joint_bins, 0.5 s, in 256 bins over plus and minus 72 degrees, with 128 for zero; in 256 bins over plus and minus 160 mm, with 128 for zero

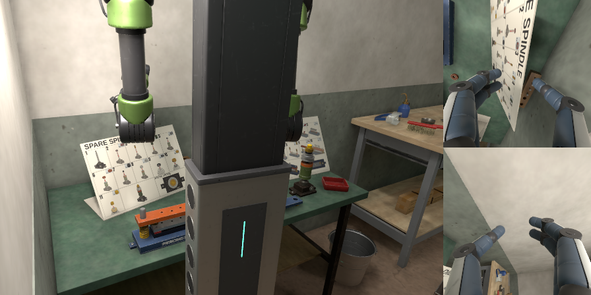R joints 17 -20 139 0 -65 0, 513 -355 1281, 96 -29 4, -4 1 100, 40, tips 0 -29 145, 12 28 146, -12 28 146. L joints -9 0 114 -20 -80 -151, 507 191 1086, -1 0 -100, 92 39 -1, 52, tips 0 35 146, 12 -34 147, -12 -34 146. Torso joints 837. Base. Camera -771 319 1489, 86 -36 -37, -37 -93 4

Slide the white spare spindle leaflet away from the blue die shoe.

128 128 128 128 128 128 81 128 128 128 128 128 128 128 128 128 128 128 127 128 129 128 105 128 128 128 128 128 128 128 128 128 128 128 128 128
